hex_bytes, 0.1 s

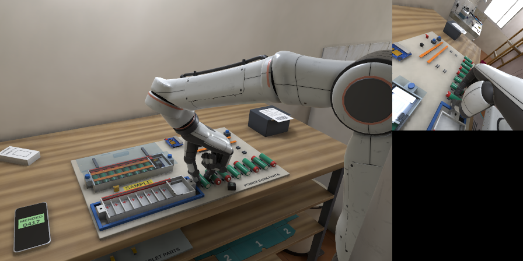R 41 509 731, -4 100 -2, 87 5 50, 2, tips 22 50 176, 23 83 177, 9 62 95, -14 58 84, -30 57 76. Base. Camera 1360, 2 45 89, 100 -4 0

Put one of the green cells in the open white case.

8048027F3800800800FFF8008008008008008008018017EF8008008007FC8067F3800800800
